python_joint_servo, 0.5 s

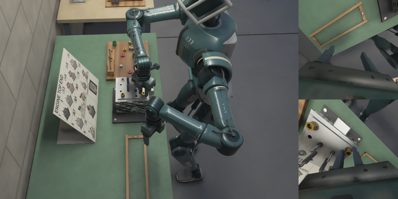R joints 86 -3 -94 96 86 -87 -132, 329 106 147, 0 0 -100, -79 62 0, 26. L joints 120 97 -113 128 -88 97 -9, 300 396 211, 0 -1 -100, -66 -75 1, 82. Torso joints 440. Base. Camera 367 1119 1382, -4 -62 -79, -100 6 1
right.servo_j([1.502, -0.055, -1.634, 1.676, 1.495, -1.521, -2.311])
right.gripper.move(0.026)
left.servo_j([2.090, 1.690, -1.965, 2.239, -1.535, 1.698, -0.154])
left.gripper.move(0.082)
torso.move(0.440)
base.move(0.000, 0.000, 0.000)

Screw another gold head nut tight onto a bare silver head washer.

right.servo_j([1.503, -0.055, -1.635, 1.676, 1.495, -1.520, -2.428])
right.gripper.move(0.010)
left.servo_j([2.091, 1.690, -1.965, 2.239, -1.534, 1.699, -0.154])
